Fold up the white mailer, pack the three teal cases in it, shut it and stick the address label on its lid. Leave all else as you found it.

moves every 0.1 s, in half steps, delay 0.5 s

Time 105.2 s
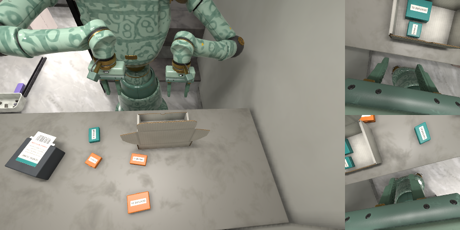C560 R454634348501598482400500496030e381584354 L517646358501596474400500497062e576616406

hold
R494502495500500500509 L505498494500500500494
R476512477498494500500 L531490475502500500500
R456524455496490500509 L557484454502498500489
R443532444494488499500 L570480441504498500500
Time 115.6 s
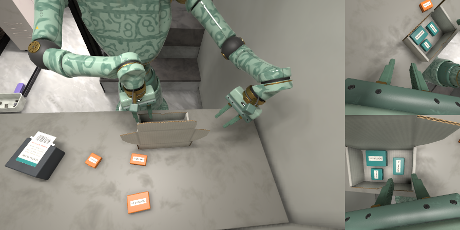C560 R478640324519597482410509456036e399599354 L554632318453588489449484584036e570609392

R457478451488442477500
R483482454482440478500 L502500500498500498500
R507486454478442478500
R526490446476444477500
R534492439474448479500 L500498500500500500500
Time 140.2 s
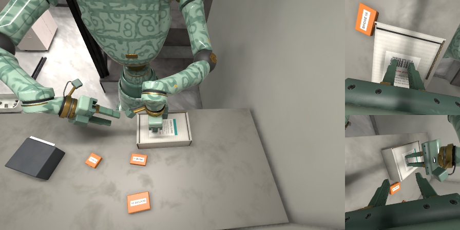C560 R459634317578562507561421506060e363600363 L495655321500600496491504600026e541615376

L516460506497488508505
L527460509495486508500
L535460512497486508505
L545462513497486510500e546488519
L555462514497486510506e552490525
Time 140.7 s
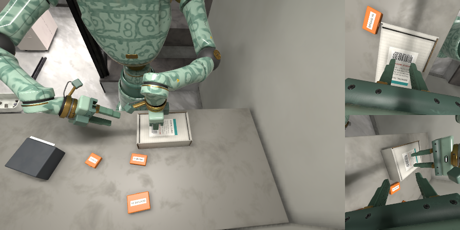C560 R459634317578562507561421506060e363600363 L495645321499600496488504599033e544609374

L564464519497486508500e559488532
L572466522497486508505
L580468522497486508500
L588468525497486508506
L596470528497486508500
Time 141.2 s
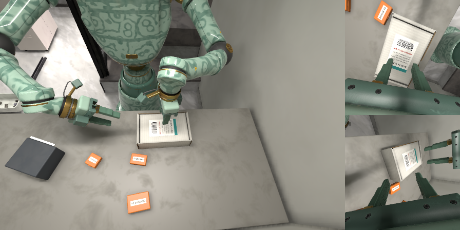C560 R459634317578562507561421506060e363600363 L506635324492599491475506597049e557605378

L594472526497488508500e556490562
L561482516497492506500
L521494506
hold
L498500500
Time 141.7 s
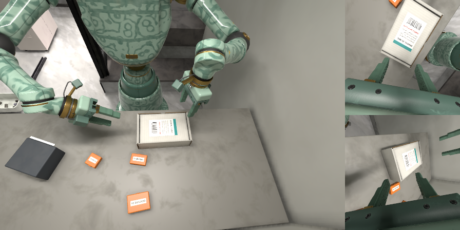C560 R459634317578562507561421506060e363600363 L528626330486598486462507592060e575600392

hold
hold
hold
hold
hold
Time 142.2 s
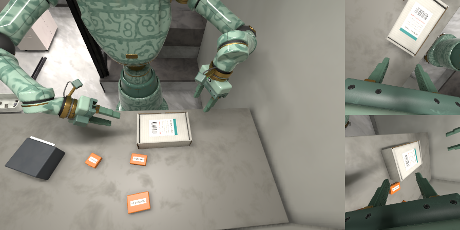C560 R459634317578562507561421506060e363600363 L536624332484597485458507591060e579600397

hold
hold
hold
hold
hold
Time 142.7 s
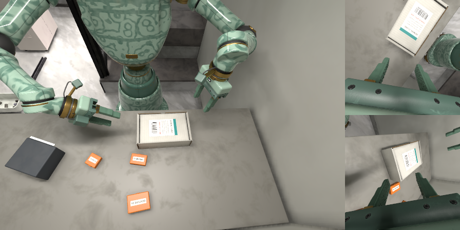C560 R459634317578562507561421506060e363600363 L536624332484597485458507591060e579600397

hold
hold
hold
hold
hold
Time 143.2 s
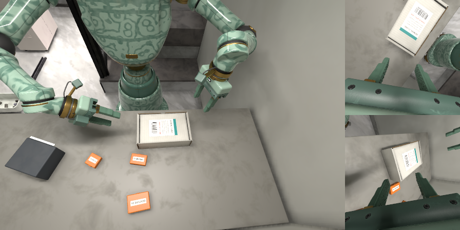C560 R459634317578562507561421506060e363600363 L536624332484597485458507591060e579600397

done
